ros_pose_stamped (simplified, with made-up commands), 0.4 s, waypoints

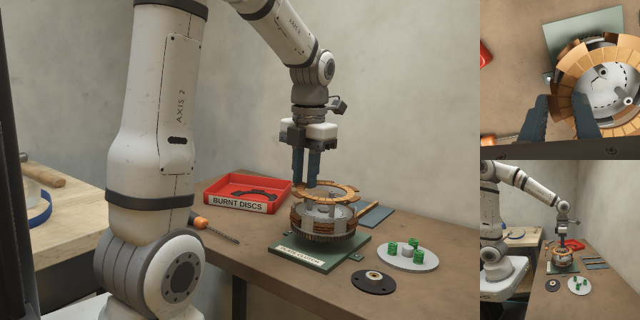R 450 86 127, 0 1 -100, 3 -100 -1, 26. Camera -157 -445 384, 61 75 -26, 78 -63 2
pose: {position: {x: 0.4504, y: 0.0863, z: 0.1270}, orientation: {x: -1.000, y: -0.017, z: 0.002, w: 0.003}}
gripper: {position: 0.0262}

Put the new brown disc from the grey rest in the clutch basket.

pose: {position: {x: 0.4503, y: 0.0863, z: 0.1064}, orientation: {x: -1.000, y: -0.017, z: 0.002, w: 0.002}}
gripper: {position: 0.0000}
